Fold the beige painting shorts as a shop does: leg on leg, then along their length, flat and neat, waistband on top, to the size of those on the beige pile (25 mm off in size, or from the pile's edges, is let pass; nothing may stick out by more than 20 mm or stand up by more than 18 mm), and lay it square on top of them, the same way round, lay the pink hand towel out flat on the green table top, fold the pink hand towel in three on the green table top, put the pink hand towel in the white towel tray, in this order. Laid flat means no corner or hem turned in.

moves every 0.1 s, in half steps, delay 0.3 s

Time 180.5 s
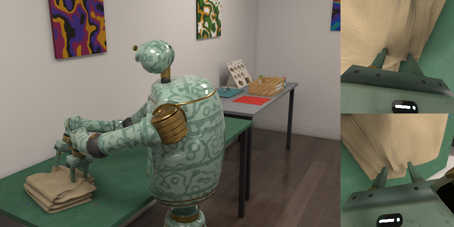C516 R358677634466593487435467432055e440639673 L384683615487599511569501572055e425617546

hold
R502502501
hold
hold
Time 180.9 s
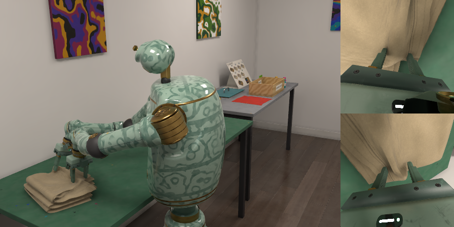C516 R357682634466593486435466432054e440640672 L384683615487599511569501572055e425617546

hold
hold
R502504501
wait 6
R503504504
R508504506
R511502510
R511502510
R513502511
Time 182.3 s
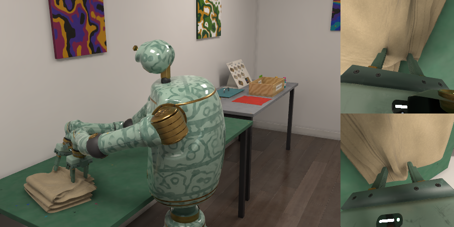C516 R357682634466593486435466432054e441640672 L384683615487598511569501572055e425617546

R513502511
R511500510
R511500510
R511502510
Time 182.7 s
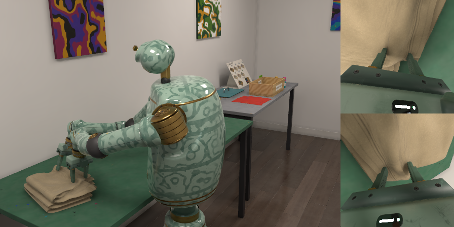C516 R360682636466593486435466432055e443641674 L384683615487599511569501572055e425617546

R511504510
R512504508
R511502510
R511502510
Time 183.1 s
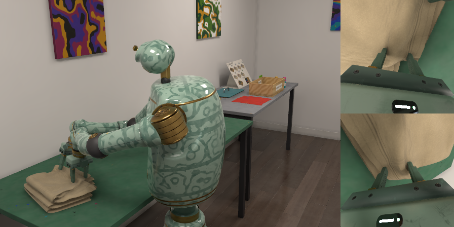C516 R362683638466593486435466432055e445641677 L384683615487599511569501572055e425617546

R511504510
R509504509
hold
hold
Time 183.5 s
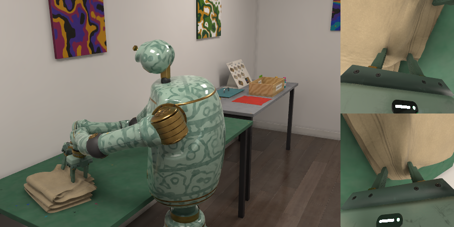C516 R364683640465593486435466432054e447641679 L384683615487599511569501572055e425617546

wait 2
R502494501
R500486500
R498478499
R495472496499500502503
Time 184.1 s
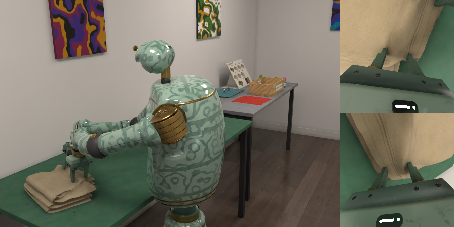C516 R365683641466593486435466432054e448641680 L384683615487598511569501572055e425617546

R493470492502500501500
R491470491504500497506
R486472487506500492500
R483476485511500487505
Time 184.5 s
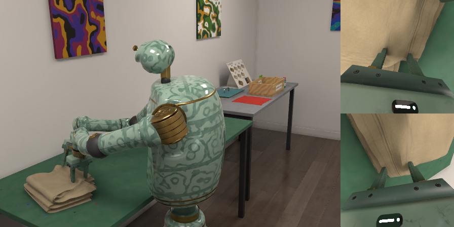C516 R364678640465593486435465432058e447639680 L384683616487599511569502572055e425617546

R477478482512500488500
R474480481511500490504
R474484481509500491500
R477488482508500493500
